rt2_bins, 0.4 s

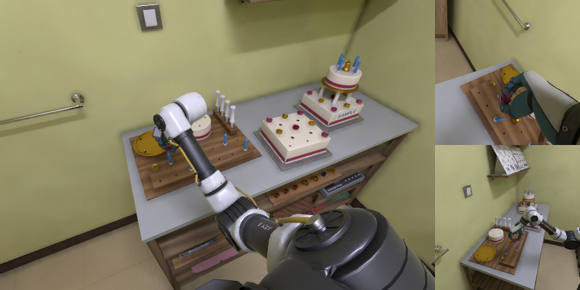R 551 -270 207, 0 0 -100, 98 21 0, 19, tips 16 29 124, 24 64 125, 6 63 125, -10 41 57, -22 41 51. Base. Head -41 44. Camera 54 -58 717, 54 -47 -70, -66 -76 0

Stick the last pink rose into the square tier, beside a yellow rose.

0 107 85 145 128 127 70 243 128 128 128 128 128 128 128 128 128 127 129 127 128 129 127 128 128 128 128 128
